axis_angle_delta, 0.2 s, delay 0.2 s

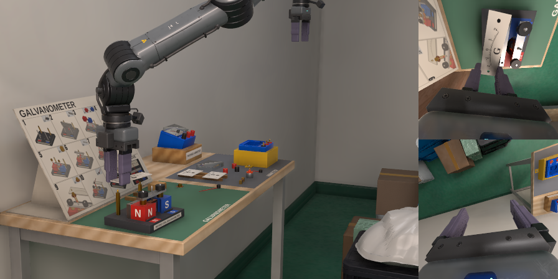R 392 -526 427, 0 0 -100, 0 100 0, 94. L 375 657 112, 0 0 -100, -99 13 0, 33. Base. Camera -483 1720 452, 49 -85 -18, -87 -50 1

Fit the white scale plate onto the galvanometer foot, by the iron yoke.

right position: 0.0 0.0 0.0
left position: 0.1 0.2 -1.5; rotation: -0.03 0.00 1.00 8.7; gripper: 0.0
base: 0.0 0.0 0.0
